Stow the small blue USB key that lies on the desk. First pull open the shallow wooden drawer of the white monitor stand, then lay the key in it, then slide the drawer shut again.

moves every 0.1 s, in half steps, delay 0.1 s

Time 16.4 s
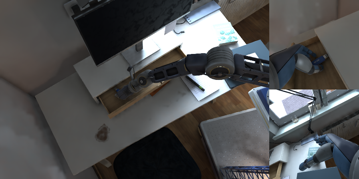C568 R666681426410543492505530595080t513490603i518589604m503590605r489590602e716590358 L469743345467588534572500569022t512485604i512436605m505463561r492466555e574662339

L516428475502512506500t501488499i501510499m500500499r500500498
L529440455502518508500t500498500i500502500m500500501r500499500
L545470430503520510500t500494499i500506499m500500499r500500499
L557492412505522509500t499505501i499497501m500500501r500500502e515448477
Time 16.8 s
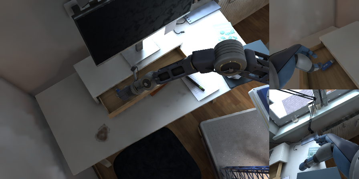C568 R666681426410543492505530595080t513490603i518589604m503590605r489590602e716590358 L474732336467586539579503561013t513478604i513442605m505463562r492466554e578646335

L560498405505522509500t500504501e509464471
L551514420505522509500r500500501e499488467
L535536445503520512500e488518470
L519550470503518510500i500499500e480542480
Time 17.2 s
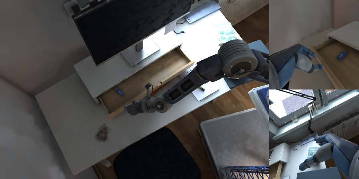C568 R666681426410543492505530595080t513490603i518589604m503590605r489590602e716590357 L485735320467582546588508548017t513482605i512440606m505463562r492466556e578643329

L506552492502514506500
L498536501
L499516502502502501500
hold
